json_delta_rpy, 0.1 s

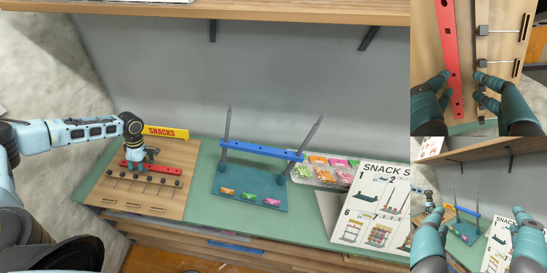R 331 -378 383, 74 67 -5, 67 -74 0, 112, tips 19 -66 131, 19 66 131, -19 66 131, -19 -66 131. L 395 399 74, -18 -2 -98, -97 -17 18, 37, tips 19 -2 126, 19 -56 131, -19 -56 131, -19 -3 123. Base. Head 20 46. Camera 127 27 664, 65 24 -72, 34 -94 0

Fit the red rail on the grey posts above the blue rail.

{"left": {"position": {"x": 5.8, "y": 0.3, "z": -1.3}, "rotation": {"roll": 0.2, "pitch": -2.5, "yaw": 0.0}}}
